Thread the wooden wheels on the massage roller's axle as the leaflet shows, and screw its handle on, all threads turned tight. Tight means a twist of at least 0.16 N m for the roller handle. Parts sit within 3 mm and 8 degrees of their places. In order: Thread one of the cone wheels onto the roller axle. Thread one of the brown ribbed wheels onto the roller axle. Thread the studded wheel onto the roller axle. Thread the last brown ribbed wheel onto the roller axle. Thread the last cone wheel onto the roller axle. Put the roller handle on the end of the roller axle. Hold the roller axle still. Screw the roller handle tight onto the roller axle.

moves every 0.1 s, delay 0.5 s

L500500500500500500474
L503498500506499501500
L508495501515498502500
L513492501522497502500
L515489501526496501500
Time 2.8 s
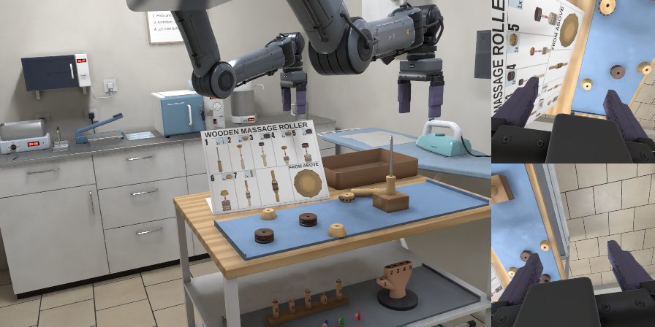C514 R603542524500600500535500406094e543498458 L537549622500600500535500406094e478514557

L517487500528497500500
L519485500528499498500
L522485499527502495500
L524484498526506491500
L527483495522510487500
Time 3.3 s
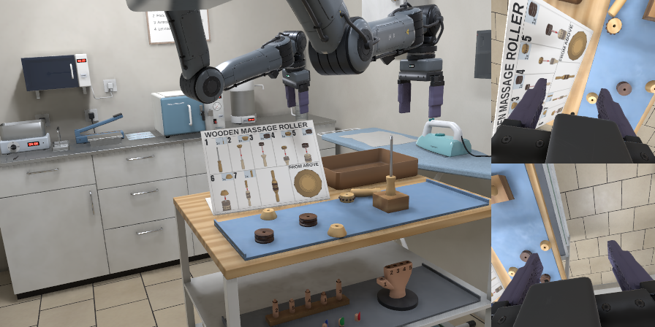C514 R603542524500600500535500406094e543498458 L541546621507597524540519410068e469516555

L531482493517514485500
L531483491509516485500
L527486492501516487500e513517458
L523488492496515489500e522515468
L520490492493514491500e529513482
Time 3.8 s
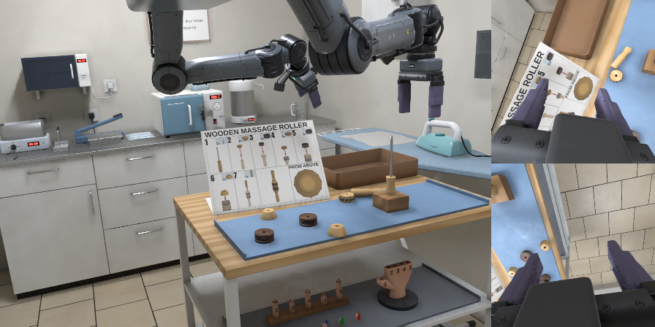C514 R603542524500600500535500406094e543498458 L550539616531575558547542422068e446509571

L517493491489512493500e529508501
L516494492488511495500e524502521
L515493493487511496500e518496536
L515494492485511497500e517491546
L512495493486510498500e512488544
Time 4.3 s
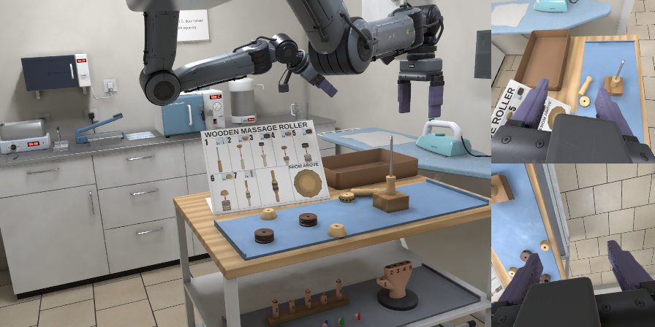C514 R603542524500600500535500406094e543498458 L563530604567561543533528410068e441515554

L505497496492505500500e505491527
Le502496511
hold
hold
hold
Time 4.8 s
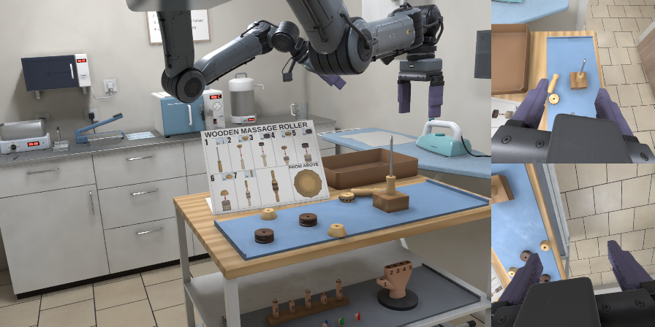C514 R603542524500600500535500406094e543498458 L569526596572569512513504401068e456515560

L500500501
L500500501
hold
hold
B502500502
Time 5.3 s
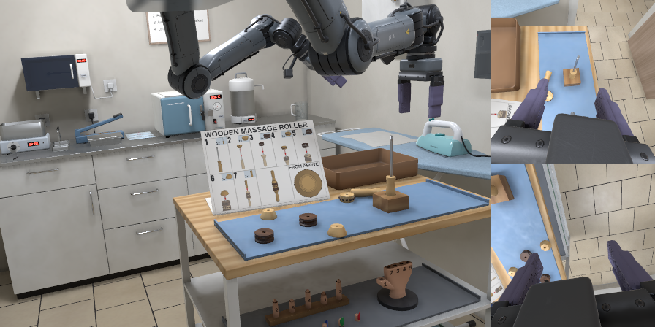C514 R603542524500600500535500406094e543498458 L570526595570571507510500401068e460513566

B510500511
L500500501 B524500525
B537501539
B548501550
B556502559
B560502563
B560503564
B557502561
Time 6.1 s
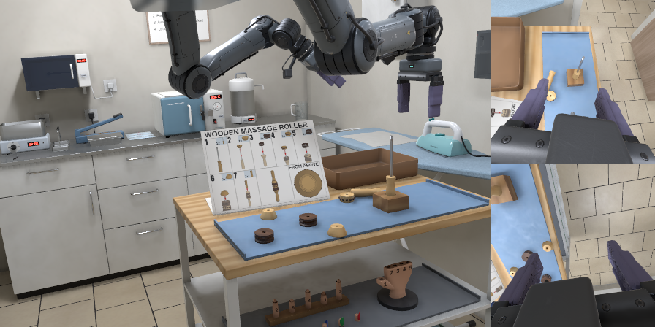C514 R604542528500600500537500407094e548498462 L569526598570571509513500401068e461513567

B551502554
B542501544
B530501532
B516500518
hold
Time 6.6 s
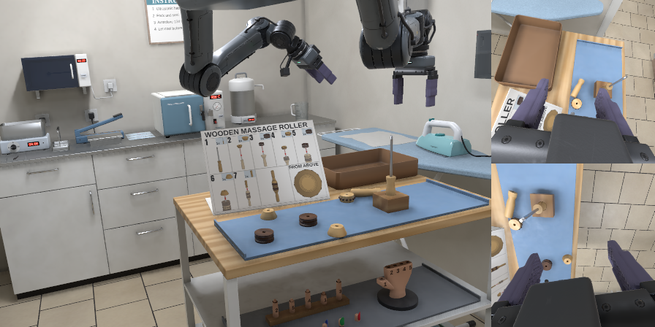C514 R616542567500600500556500417094e575498492 L566526629567570524533500406068e467513575

hold
hold
hold
hold
hold
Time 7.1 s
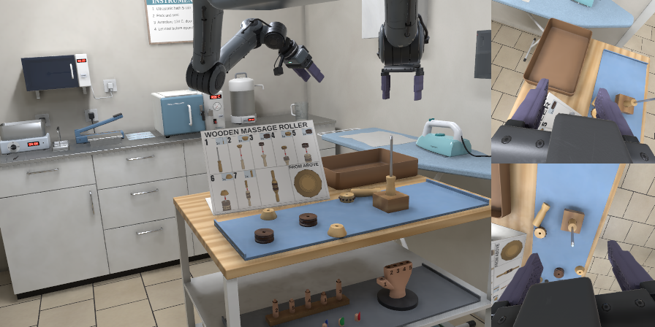C514 R618541600500600500569500428094e589498516 L559525652562570535549500413068e470513582

R500502500 L500502500
R500507500e500507500 L500507500e500507500
R500515500e500516500 L500515500e500516501
R500522500e500521500 L500522500e500521500
R500526500e500521500 L500525500e499522497
R500524500e500521500 L500524500e499521497
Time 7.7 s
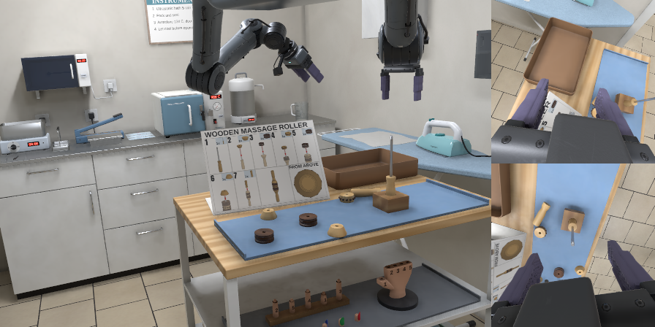C514 R618542600500600500570500428094e588498515 L558526652562571535549500413068e470513581

R500521500e500521499 L500521500e500521499
R500520500e500521500 L500520500e500521500
R500520500e500521500 L500520500e500521500
R500517500e500520500 L500518500e500520502
R500512500e500518500 L500512500e501517504
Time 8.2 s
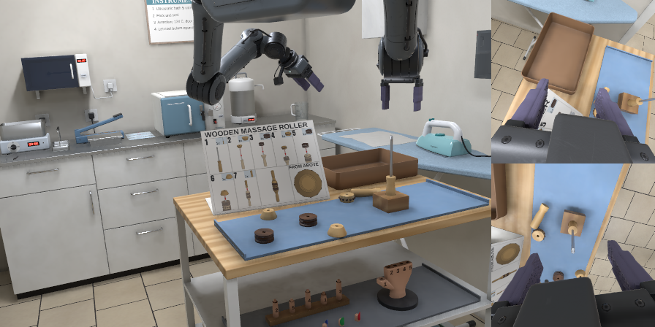C514 R618551600500600500570500428094e588506515 L558535652562571535549500413068e470521581

hold
hold
hold
hold
hold
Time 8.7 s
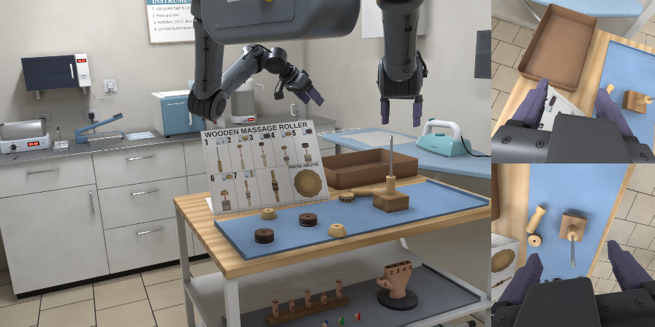C514 R618562600500600500570500428094e588518515 L558547652562571535549500413068e469533581

L501509486499500503494e488498500
L501519471498501506500e482498496
L500526461497501508500
L501528456496501508500
L502530453496502509500
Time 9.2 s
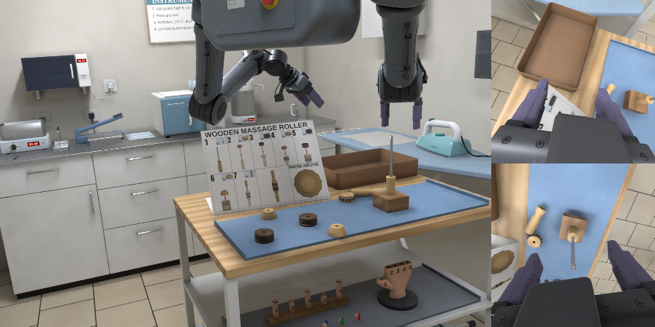C514 R618563600500600500570500428094e589520515 L558547652562571535549501413068e470535581

R500500500 L501530454497502510500
L501530454497501510500
L501530454496501509500
L500530454496501509500
L500530455496502510500e497504482
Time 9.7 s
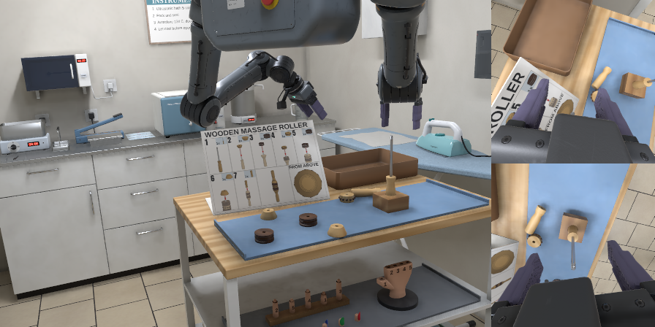C514 R618563600500600500570500428094e588520515 L559558636554578531548502412062e464536576

L500529454496502510500e496502487
L501529454496501509500e493499498
L500529454497501509500e495498506
L500529454497502509500e501499507
L501529454496502509500e507501505
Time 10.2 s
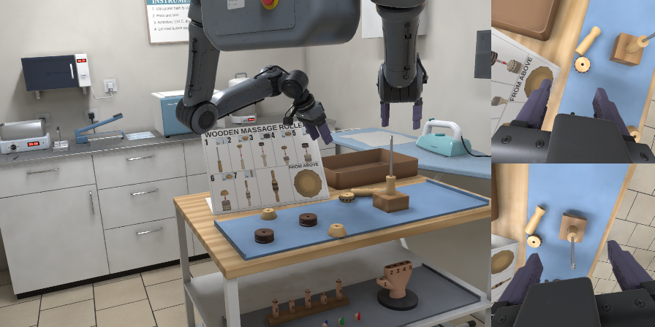C514 R618563600500600500570500428094e589520515 L559574611539588525545505411062e462538566

L501529455496501509500
L501528454496501509500
L500528454496501509500
L500528453496501509500
L501527455497502509500
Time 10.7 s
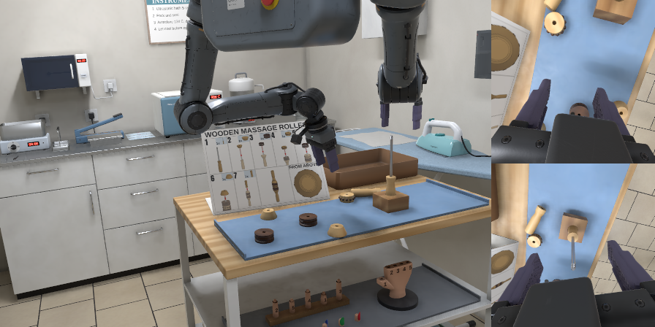C514 R618564600500600500570500428094e589520515 L558590585523596518541507409062e461538565

L501523462497502508500
L500518471497501506500
L499510484
hold
L500500501500500500500
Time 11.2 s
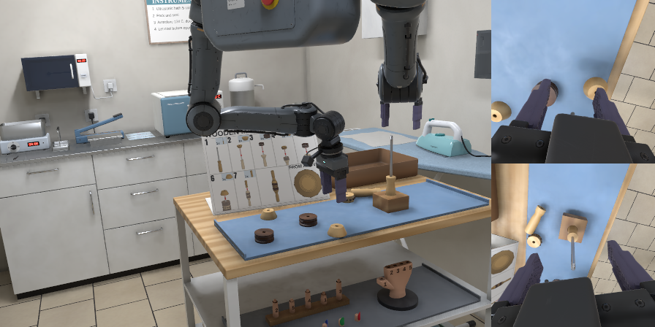C514 R618563600500600500570500428094e589520515 L558606560506599511538508408062e469540564

hold
R500500498501501499474 L500502500500500500496
R501499492508507497500 L498513502
R503497483516514494500 L497524504
R504496475522519492500 L498526502501500501500
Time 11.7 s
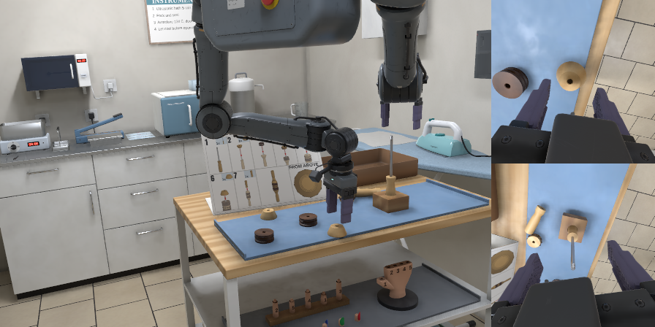C514 R618563600500600500570500428094e589520515 L558614547497600508536509407062e476541561

R503495471526521492500 L500522499503500501500
R503494469529521494500 L501513497509500503500
R502492467530519496500 L501505497514500506500
R501490467530514500500e447516437 L502500496515500506500
R502489468530510502500e418506452 L501500497514500506500
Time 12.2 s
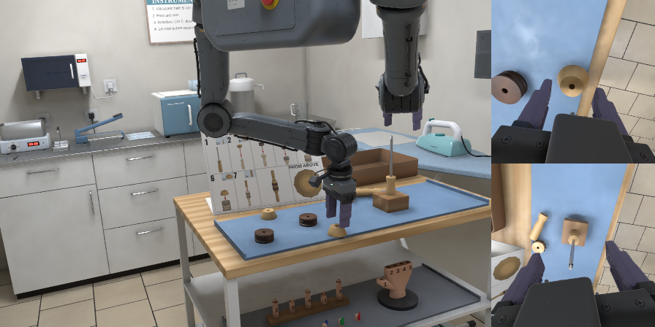C514 R618563598504600508564504423089e587527506 L557618548497600509536509407059e477541564

R501494476522506502500e445500466 L499500499510500504500
R502498489e498500474
R503498499502501500500e529502480
Re536501483
Re537499484
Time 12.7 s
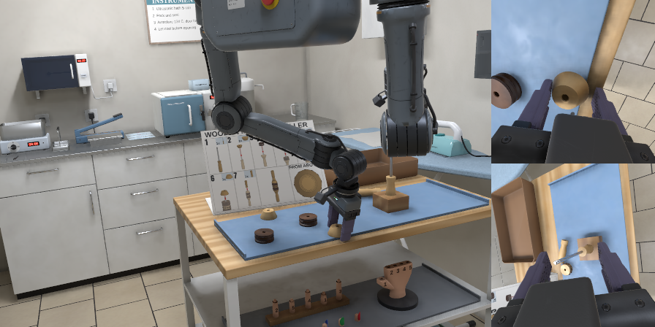C514 R619558580526579555534546418068e573542470 L558626547490596527534529411058e489540569

Re537497486
Re537495488
Re537493489
R500500497503499501500e530492486 L500500500500500500484
R499496483514498507500e501494466
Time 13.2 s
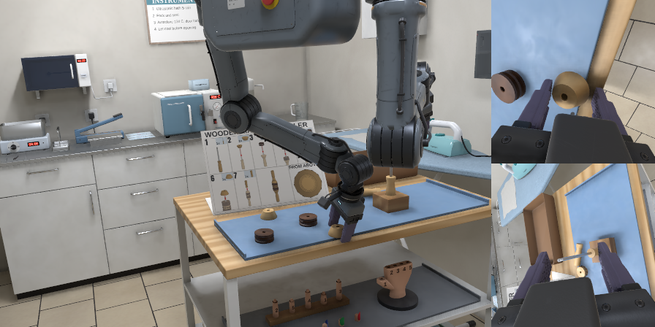C514 R620557574528568568528562426068e570542456 L558626547487593535533538414058e494540568

R497492467524495514500e482492445
R494491459525491521500e494484443
R494490460522486526500
R494490463517483528500
R493491464512482529500
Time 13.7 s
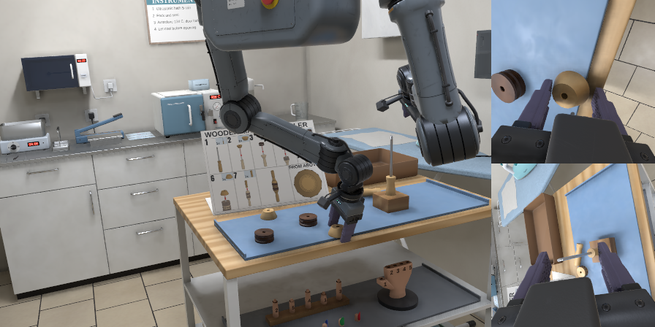C514 R620556573528567569528563428068e590539448 L558626547487593535533537413058e494540568

R495492469509483525500
R497493477506486519500
R498496487504492511500
hold
hold
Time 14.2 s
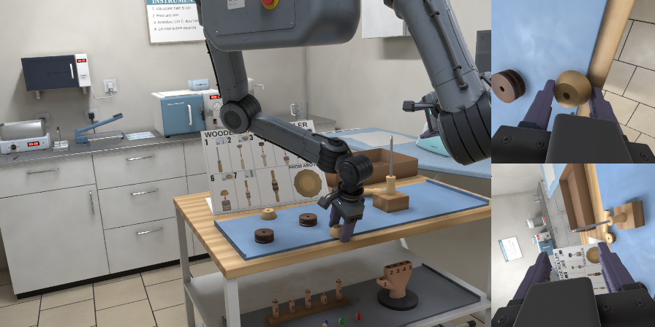C514 R617552554492538592506592462068e590531423 L558626546487593535533537413051e494540568

R500500501500500500500
hold
hold
hold
L500500499
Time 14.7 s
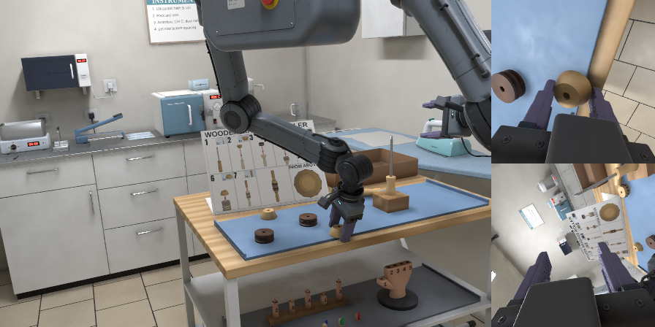C514 R615549543465522591485595471068e597526419 L558626547487593535533538414051e494540568

hold
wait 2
R493501508 L501484500
R485503518 L503469501499501497500
R478504526 L508463507498503489500
R476504529 L515462511496505481500
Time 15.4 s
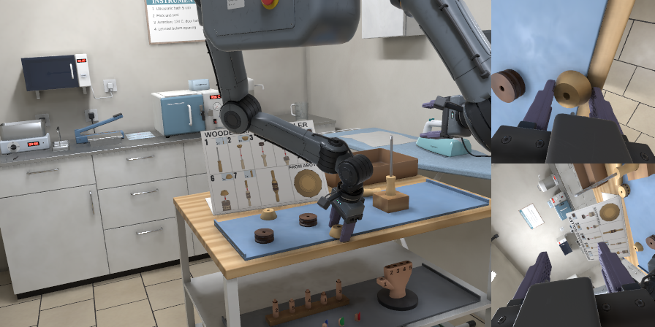C514 R615549543465522591485595471068e597526419 L558626546487593535533538414051e494540568

R479504525 L521462513495506477500
R485503519 L523464512495507474500
R493501509 L523465511494507473500
R498500503 L521465512493507474500e515450569
L521465510493508475500e518448557
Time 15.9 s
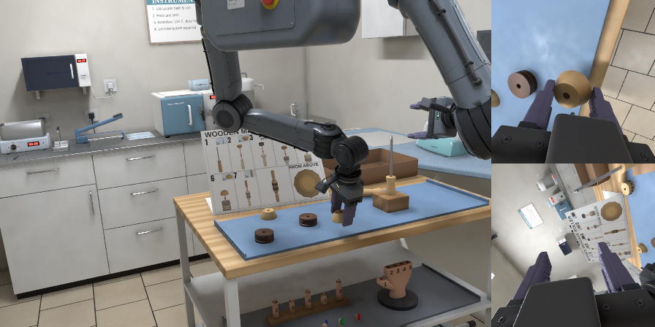C514 R609550550465522591485595471068e595530424 L560615547495594533534533412051e488539572

L519465511494507475500e520451543
L520463513495507474500e512462529
L521462514495507473500e490481515
L520461513495507473500e478492508
L519460513495506473500e479493506
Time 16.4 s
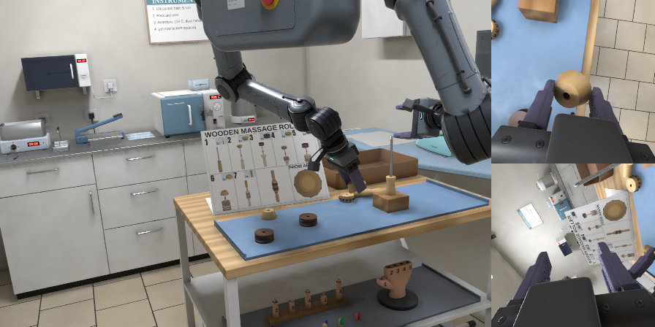C514 R603552559465522591485595471068e592533429 L573593554547586519531504405051e489521605

L520459512494507472500e485493505
L519460512494507473500e489494504
L516464511495506476500e494497502
L513469509496506479500e498499500
L508482505498504487500
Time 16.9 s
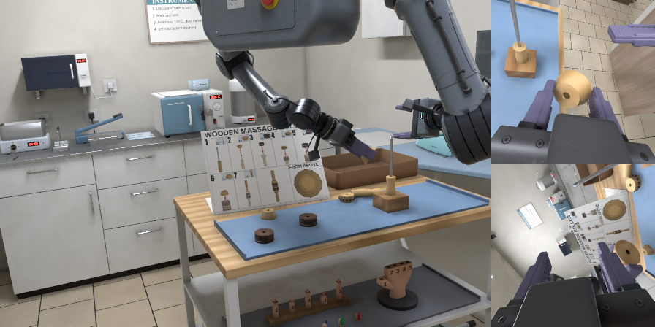C514 R602552559465522591484595471068e592533429 L582574559580559503516483403051e489505620

hold
hold
hold
hold
R494500507500500500497
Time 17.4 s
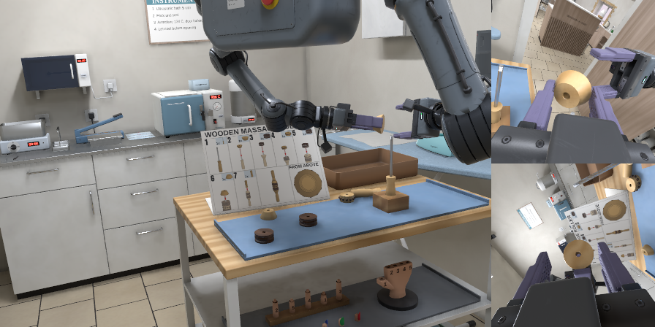C514 R602552559465522591485595471068e592533429 L592554565598516488493470405051e484501622

R489501514
R487502517
R488502515
R489502513
R490502511
R494501507
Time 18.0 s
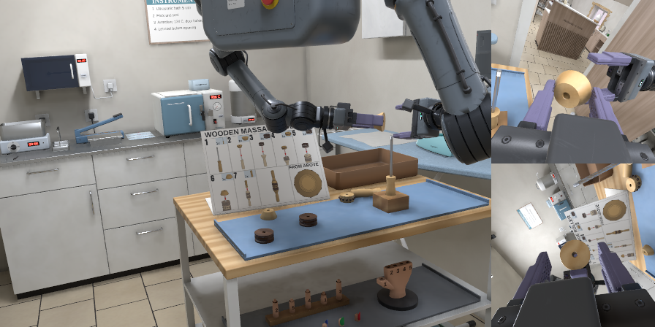C514 R602552560465522591485595471068e592534430 L592552566598512487491470405051e484501622

hold
hold
R500500499500499501484
hold
R501500500500500500500
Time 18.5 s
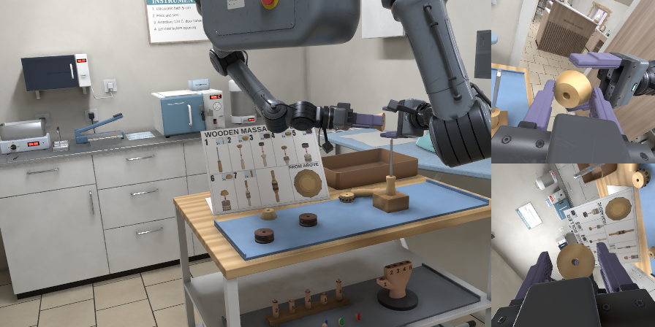C514 R595553568465522591485595471065e589536436 L592552566598513487491470405051e484502622

hold
hold
hold
hold
R500499500500500500494
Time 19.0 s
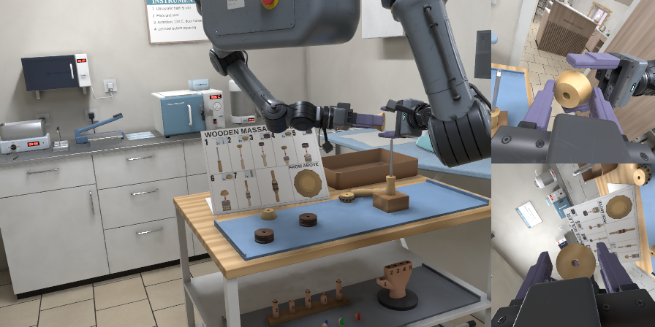C514 R595553568464521591484594471065e590537437 L592552566598513487491470405051e484501622

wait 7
L500501500500500500518
hold
hold
hold
hold
hold
hold
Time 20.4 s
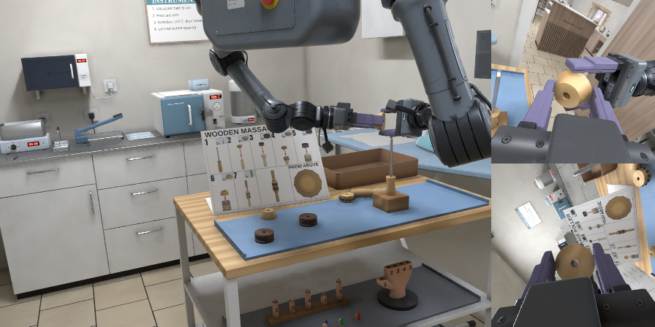C514 R595553568464522591484594471054e590537437 L592552566598512487491470405051e484502622

hold
L493499501
L480497503500499501500e476497501
R500501503499499495500 L471500507501498504500e466494501
R502503509496497486500 L472506511503497508500
R506503515494495479500 L481510514504497512500
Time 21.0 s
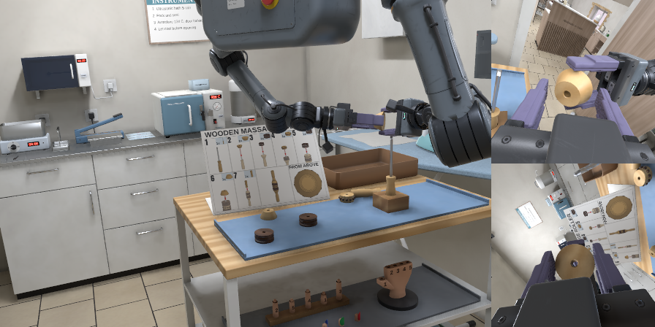C514 R595552568464522591484594471054e590537437 L592552566598512487491470405069e484502622

R507503517493494475500 L489512515505496514500
R507504518493494474500 L493514515505495515500
R508504517493495474500 L494514514505495516500
R509504517493495473500 L494514515505496516500
R508503517493494474500 L493514515506496515500
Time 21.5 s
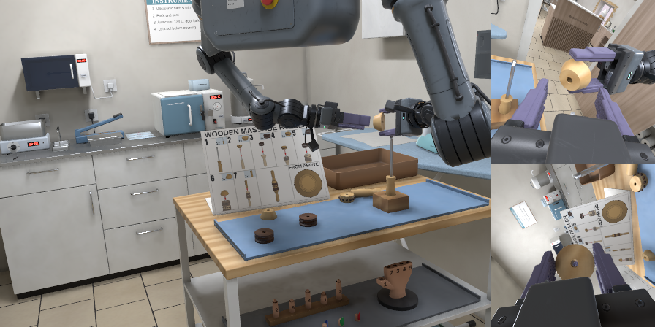C514 R595553569464525590490595469054e592536439 L583553568598517489494471405069e473499622

R508503518493494474500 L492514514506495515500e507490506
R509503517493494474500 L493513514505495516500
R510503517493494474500 L493513514505495515500
R510502517493495474500 L493512514505496514500
R509502517493495474500 L494509510504497511500
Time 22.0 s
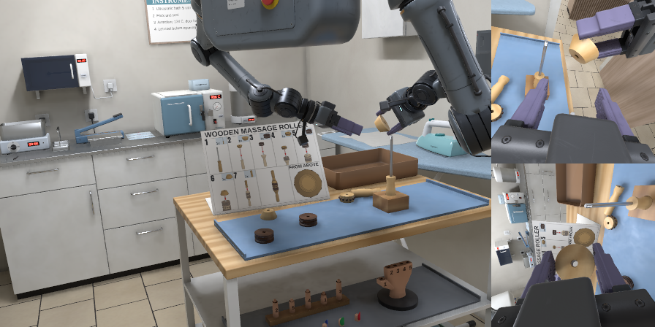C514 R600556580476555580542580458054e605534451 L577561577589546501510482402069e470492625

R509501518493494474500
R509501516494494475500
R508500514495495478500 L500500500
R506500510496497485500
R503499505498499493500
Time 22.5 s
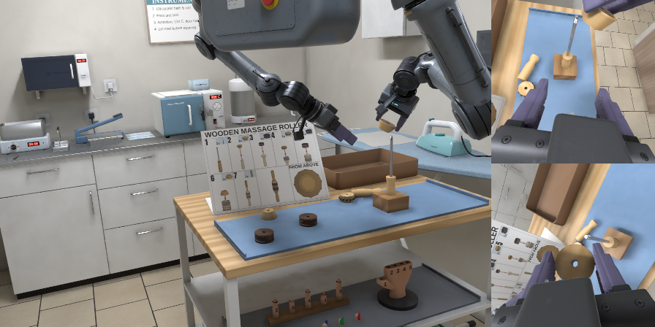C514 R605557589500572570579543456054e613531467 L573568585572568514522497402069e474487628

hold
hold
hold
hold
hold
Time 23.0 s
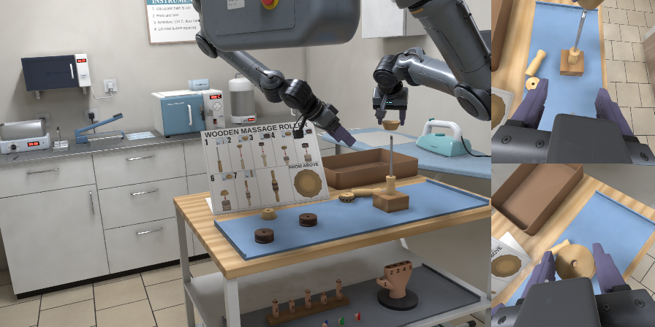C514 R610558597524574562592502462054e620523478 L573569586569571517523500403069e474487628

hold
R499501500
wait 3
R501505500 L491511495500499501500
R501511500e506496499 L481524491500498501500
R501514498e506495498 L474532487499498501500
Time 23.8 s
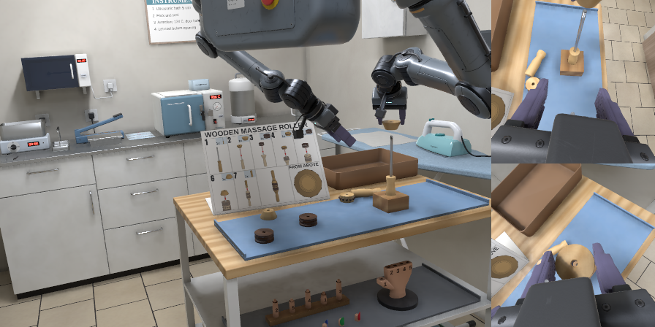C514 R610558597526574562592500462054e620523479 L573569586569571517523500403069e474487628

R501513499e504497498 L472536486499497501500e489528484
R501513500 L470537485500497501500e484534479
R500516500 L468538484500497501500e484532478
R500526500 L469538486500497501500
R500535500 L470538486500497501500
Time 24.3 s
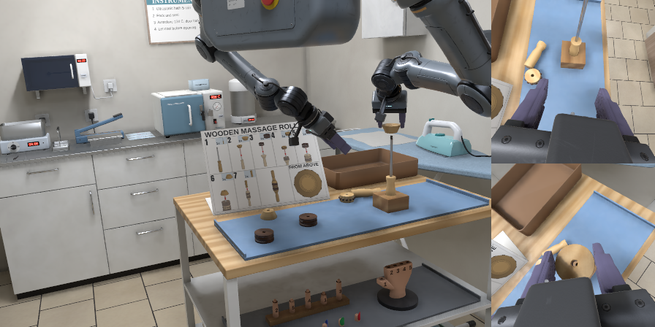C514 R610561597526574562592500462054e622522479 L567576584568571518525500403069e474490627

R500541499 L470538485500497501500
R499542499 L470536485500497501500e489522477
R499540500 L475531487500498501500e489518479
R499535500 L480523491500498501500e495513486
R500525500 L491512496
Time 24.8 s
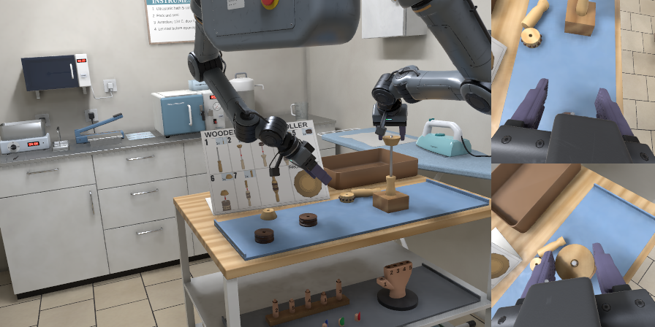C514 R610572597526575562592500462054e623521478 L550596576565573521530500405069e467505617

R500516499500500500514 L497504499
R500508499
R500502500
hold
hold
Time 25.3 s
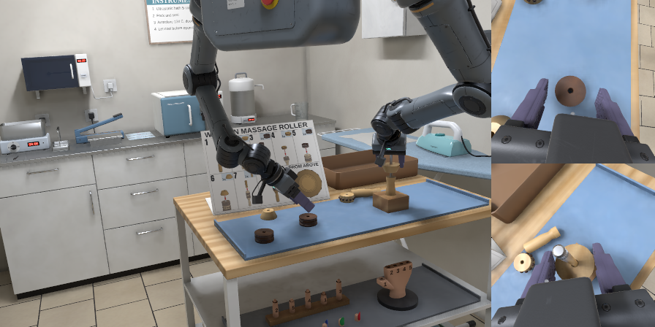C514 R610593597526574562592500462054e620523481 L537613570563574523534500406069e463516607

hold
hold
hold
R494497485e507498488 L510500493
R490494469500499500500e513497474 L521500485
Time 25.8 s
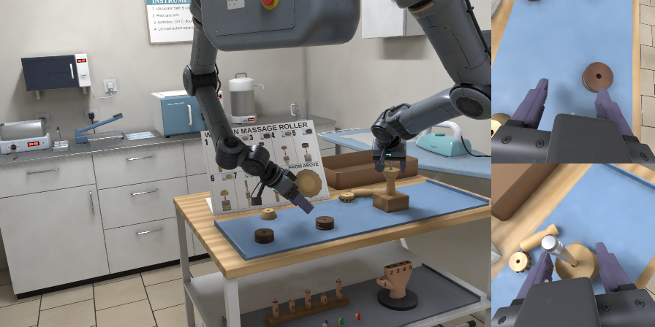C514 R610596597526574562592500462068e619524481 L537613569563574523535500406069e463517606

R493489457500496500500e519494462 L531501477499500500500
R497482454501492500500e523488455 L533501477
R502476454502489500500e526480452 L528500481
R505475455502488500500 L521500485500501500500
R506474456501487500500 L510500492
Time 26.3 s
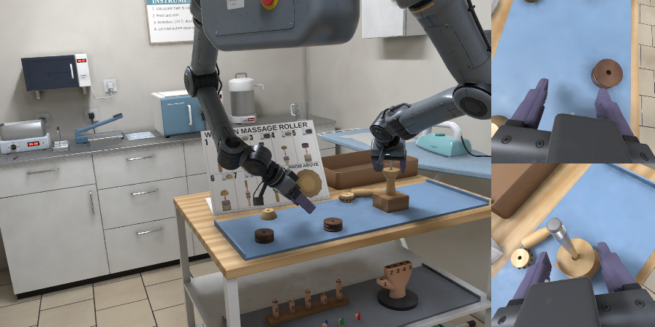C514 R608595593525574562593500462068e620523479 L540613568563574523534501406069e464518606

R507473456501486500500
R507473456502486500500 L500500500
R507475456502487500500
R506478462501489500500
R505483472501491500500
